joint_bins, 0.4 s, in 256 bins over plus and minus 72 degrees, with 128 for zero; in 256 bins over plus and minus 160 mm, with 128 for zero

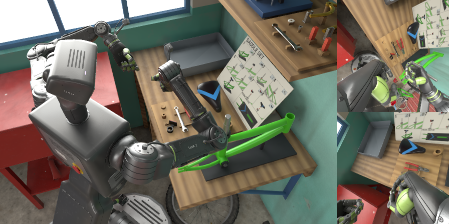R joints 61 17 -51 112 56 -93 128, 446 72 1060, -10 82 -56, 71 -33 -62, 2, tips 17 34 106, 19 58 108, 7 44 64, -10 41 58, -21 41 53. L joints 75 65 -64 103 128 -75 97, 419 155 1115, -32 -94 -10, -33 1 94, 10, tips 17 -29 106, 18 -65 108, 7 -44 74, -10 -40 66, -22 -39 59. Torso joints 439. Base. Camera -216 -566 1898, 49 43 -75, 61 -79 -5

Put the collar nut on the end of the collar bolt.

129 133 139 143 141 123 141 0 128 128 128 128 128 128 128 128 128 128 128 128 128 128 128 128 128 128 128 128 128 128 27 128 128 128 128 128 128 128 128 128 128 128 128 128 128 128 128 128 128 128
